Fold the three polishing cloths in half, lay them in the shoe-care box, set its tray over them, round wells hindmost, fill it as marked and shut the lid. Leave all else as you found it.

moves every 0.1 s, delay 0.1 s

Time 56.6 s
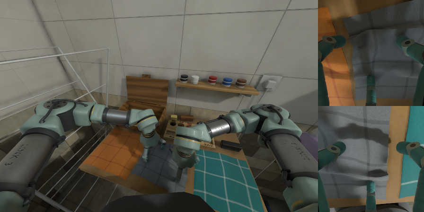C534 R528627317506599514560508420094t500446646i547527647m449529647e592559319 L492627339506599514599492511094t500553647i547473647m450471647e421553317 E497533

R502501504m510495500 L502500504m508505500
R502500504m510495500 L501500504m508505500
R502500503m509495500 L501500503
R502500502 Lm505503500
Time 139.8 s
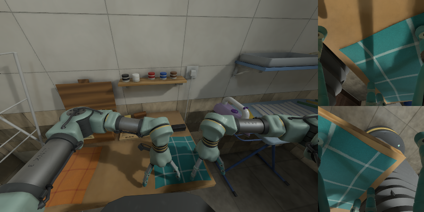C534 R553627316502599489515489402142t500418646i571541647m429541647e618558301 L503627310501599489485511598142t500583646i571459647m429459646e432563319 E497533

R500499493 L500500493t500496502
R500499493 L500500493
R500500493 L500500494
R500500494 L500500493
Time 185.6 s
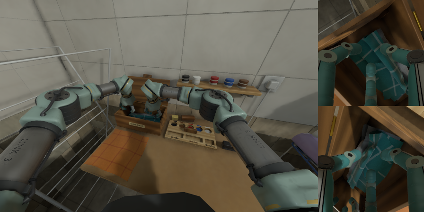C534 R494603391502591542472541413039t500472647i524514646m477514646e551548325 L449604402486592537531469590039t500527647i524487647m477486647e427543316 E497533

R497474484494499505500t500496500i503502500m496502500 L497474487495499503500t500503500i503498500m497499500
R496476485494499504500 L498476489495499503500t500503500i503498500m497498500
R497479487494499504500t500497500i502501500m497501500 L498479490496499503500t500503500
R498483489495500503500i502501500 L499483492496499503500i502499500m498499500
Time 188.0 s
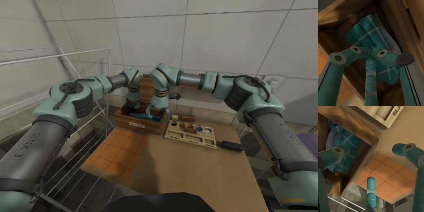C534 R502590363496598520471518406082t500451647i542525647m458525647e568537323 L461598399484594530531476592007t500511647i511494647m490494647e438539317 E497533

R509500469494500498500t500497500i503502500m497502500 L514519500t500495500i495503500m505503500
R508501469495500498500t500490500i510505500m491505500 L514522500501501499500t500495500i495503500m505503500
R506501469495500499500t500497500i504502500m496502500 L512523500t500497498i496502497m505503497
R504501470495500499500t500489500i510506500m490505500 L509524500501501499500t500495497i493504496m507504496
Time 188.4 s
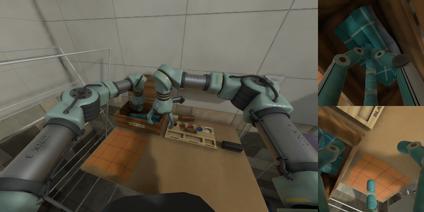C534 R506591352498599513471512405101t500441647i551529647m450529647e573537322 L466607400485594531531475592000t500507648i507496648m493496648e442545319 E497533

R501501472494500499500t500497500i503502500m497501500 L507525499501500499500t500494497m507504496
R499503473494500498500t500490500i508505500m491505500 L504525499501500498500
R497504474494500499500t500498500i502501500m498501500 L503526499
R496504476494500499500t500490500i508505500m492505500 L501525499
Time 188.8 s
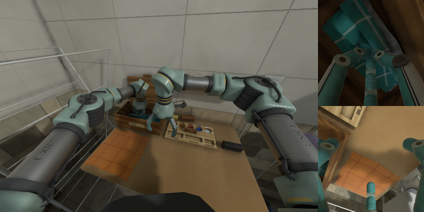C534 R506592342500600506471506404118t500433647i558533647m442533647e574537322 L468616401487594531531474591000t500507647i507496647m494496648e443551320 E497533

R496504479495500500500t500498499i502501499m498501499 L501524498
R497503483495500500500t500490499i508505499m492505499 L500518498
R497503487t500492500i510506499m490506499 L500514498
hold
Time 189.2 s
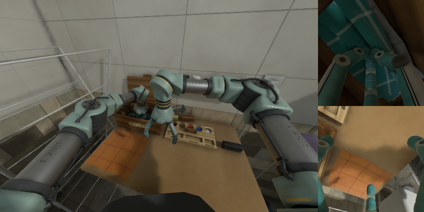C534 R505593336500600501471501404137t500423647i566539646m434538646e573539322 L469623401487594531531474591000t500507647i507496647m494496648e444556320 E497533

Rt500495500m495503500 Lt500491496i488507494m512508493
Lt500481489i477514483m524514482
L499499497t500473481i468519471m533519470
Lt500473481i468519470m533519469
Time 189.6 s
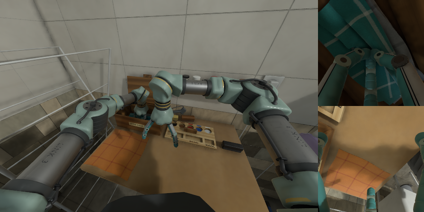C534 R505594335500600500471500404142t500418647i571541646m429541646e573539323 L469624401487594531531474591000t500506647i506497647m495496647e444557320 E497533

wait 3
Lt500477483i471517474m529518473
R499499499 Lt500483489i478513483m523513482
Lt500490493i485508490m515509489
Lt500496497i494503496m507504496
Lt500498498i496501497m504502497
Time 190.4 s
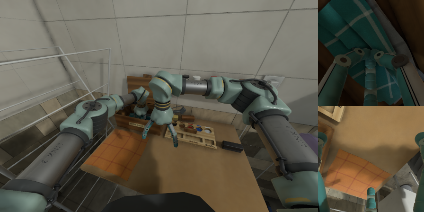C534 R504594336500600500471500404142t500418647i571541646m429541646e573539323 L468624401487594531531474591000t500506646i506496647m494496647e444557320 E497533

Lt500497498i496502497m505502497
Lt500487493i484509489m517509488
Lt500478486i473515478m528516477
Lt500474482i468518471m532519470
L499499498i469518472
Li469518472m531519471
Lt500478485i472516476m529517475
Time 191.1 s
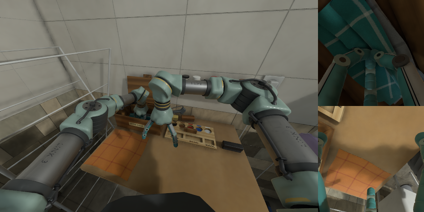C534 R504594336500600500471500404142t500418647i571541646m429541646e573539323 L468625401487594531531474591000t500505645i505496646m495496646e444557320 E497533

Lt500484490i478512484m522513483
Lt500490494i486507491m514508490
L499499498t500497498i494503497m506503496
L500500497t500499499i497502498m504502498
L500499496500500499500t500498499i496502498
L500499495t500488493i484509489m516510489
L500499495499500499500t500478486i473515478m527516477
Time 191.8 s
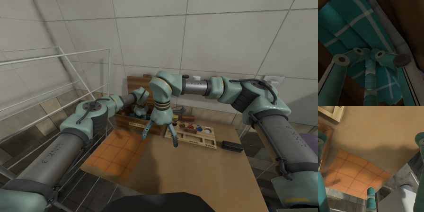C534 R504594336500600500471500404142t500418647i571541646m429541646e573539323 L468625401488594531531474591000t500507646i507496647m494495647e444557320 E497533

L501500494t500474482i468518471m532519470
L501500494498500499500t500475483i469518472m531519471
L501499494
L500499494498500499500t500478485i472516476m529517475
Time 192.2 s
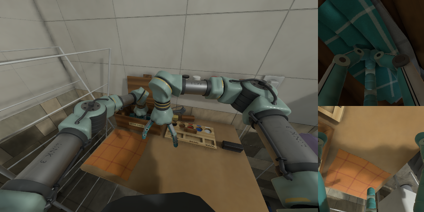C534 R504594336500600500471500404142t500418647i571541646m429541646e573539323 L469625399489595530530475592000t500505645i505496646m495496646e443557320 E497533

L501500494498500500500t500484490i479512484m522513483
L501500495498500500500t500491494i486508491m514509490
L501500495t500497498i494503497m506504496
L500499494498500499500t500499499i497501498m503503498
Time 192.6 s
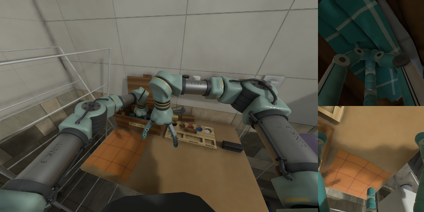C534 R504594336500600500471500404142t500418647i571541646m429541646e573539323 L469626398489596527530477592000t500506646i506496646m495496647e444557320 E497533

L500499494
L500499494498500499500
L501500494
L501500494498500500500
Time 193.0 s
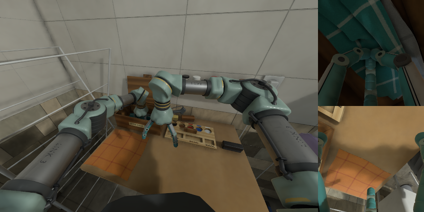C534 R504594336500600500471500404142t500418647i571541646m429541646e573539323 L470626397490596525530479593000t500507646i507496646m494496647e443557320 E497533

L501500494
L501500495498500500500
L501500494
L501499494498499499500t500493497i490505495m510506494
